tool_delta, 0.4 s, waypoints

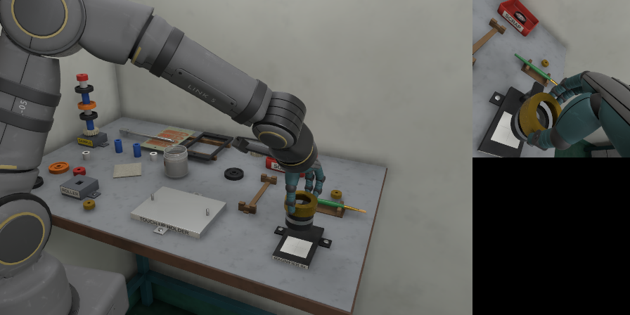R 120 389 609, 0 100 0, 65 0 76, 50, tips 12 9 105, 19 71 105, 3 71 105. Base. Camera 505, 0 45 89, 100 -1 0

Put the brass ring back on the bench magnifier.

R500500513500500507486t501513499i498491500m500495500 B500500500
